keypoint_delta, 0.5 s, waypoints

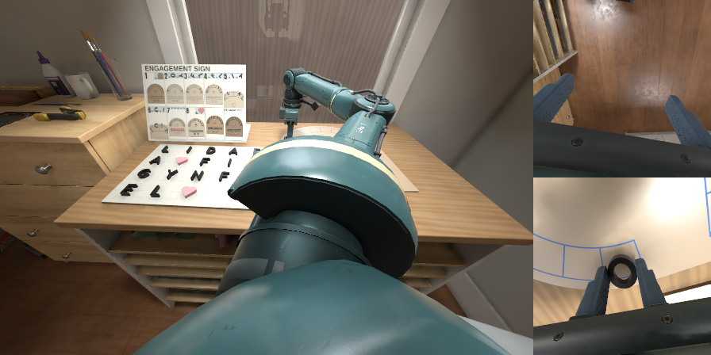R 94 339 660, 0 100 -1, -16 -1 -99, 32. L -386 61 -143, 0 100 0, -31 0 -95, 110. Base. Head -72 40. Camera 1196, 0 64 76, 100 0 0

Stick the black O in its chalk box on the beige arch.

R500521501495499469506499532 B500500500
